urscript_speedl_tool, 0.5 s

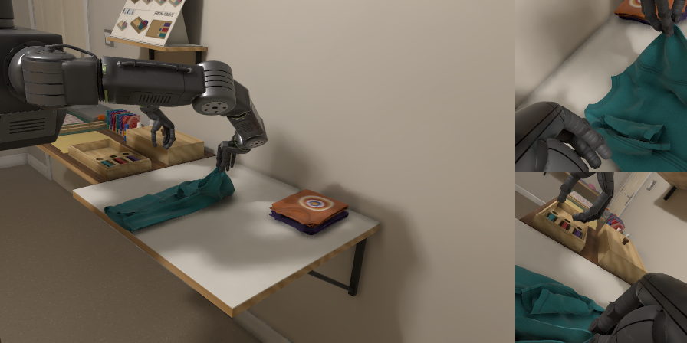R -82 466 1242, -20 97 12, -48 -20 85, 0, tips 13 38 105, 19 44 106, 3 41 106, -10 38 102, -24 40 92. L -287 431 1333, -13 96 -26, -84 -24 -48, 27, tips 13 -20 104, 17 -59 105, 3 -59 105, -10 -59 102, -23 -60 91. Base. Camera 1385, 2 35 94, 100 -7 0

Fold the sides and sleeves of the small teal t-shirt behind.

speedl(in_tool([-0.008, 0.004, -0.007, 0.05, 0.01, -0.08]), a=5) # right
rq_move(255) # right
set_thumb([0.000, 0.000, 0.000]) # right
set_index([0.000, 0.000, 0.000]) # right
set_middle([0.000, 0.000, 0.000]) # right
set_ring([0.000, 0.000, 0.000]) # right
set_little([0.000, 0.000, 0.000]) # right
speedl(in_tool([0.000, 0.000, 0.000, 0.00, 0.00, 0.00]), a=5) # left
rq_move(171) # left
set_thumb([0.000, 0.000, 0.000]) # left
set_index([0.000, 0.000, 0.000]) # left
set_middle([0.000, 0.000, 0.000]) # left
set_ring([0.000, 0.000, 0.000]) # left
set_little([0.000, 0.000, 0.000]) # left
set_base([0.000, 0.000, 0.000])
